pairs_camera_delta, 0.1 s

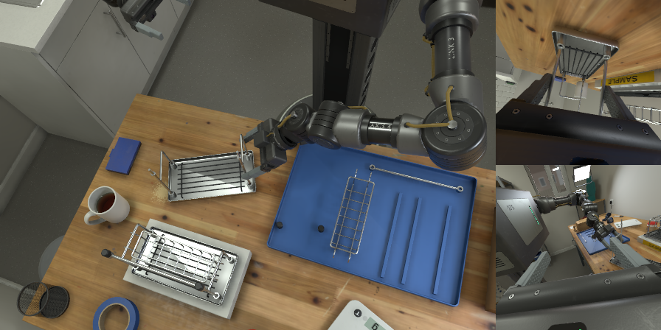R -191 -371 1000, 84 46 -27, -53 81 -25, 110. L -5 -19 1037, -66 36 66, 6 90 -42, 95. Camera 1028, -15 -41 -90

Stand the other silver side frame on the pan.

R: position x=+0 y=+0 z=+0 | L: position x=+1 y=+3 z=+7 grip=-10
